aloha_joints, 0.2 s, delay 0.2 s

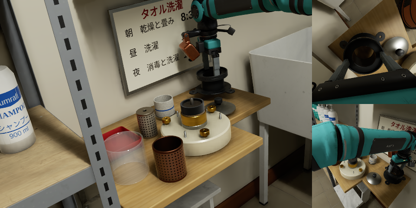R joints 14 24 76 0 80 -78, 869 -208 108, 0 0 -100, -89 45 0, 91. Camera 59 667 518, 74 -54 -40, -64 -75 -16
[0.252, 0.417, 1.322, 0.001, 1.400, -1.355, 0.83]

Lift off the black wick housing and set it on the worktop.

[0.251, 0.449, 1.307, 0.000, 1.377, -1.405, 0.94]
